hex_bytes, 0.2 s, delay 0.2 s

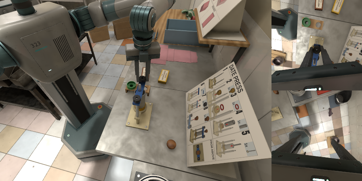R -356 231 38, 0 100 0, -61 0 -80, 128. L 16 427 453, 0 100 -1, 100 0 9, 31. Base. Camera 1473, -2 75 66, 100 3 0

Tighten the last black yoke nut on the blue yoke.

8008008008008008000008008008008077F4D63D2B800800800
